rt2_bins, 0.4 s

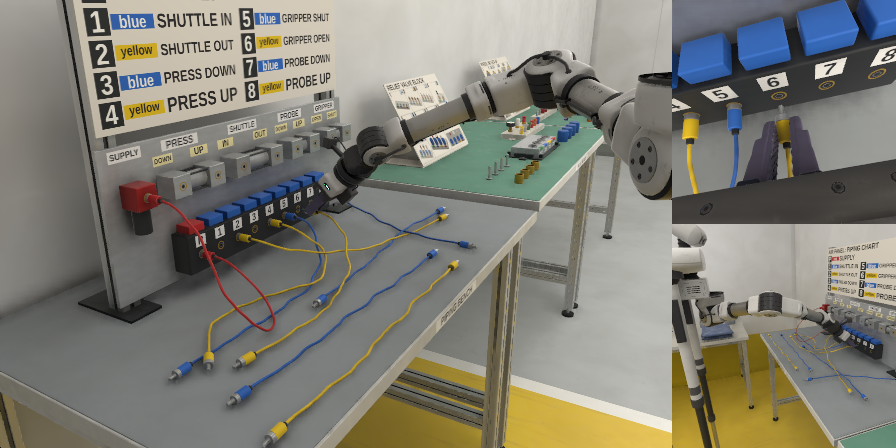R 947 -159 84, 71 0 -70, -1 -100 0, 14. Base. Camera 231 880 488, 50 -80 -33, -85 -53 -3

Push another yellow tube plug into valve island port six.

0 128 128 128 128 128 128 255 128 128 128
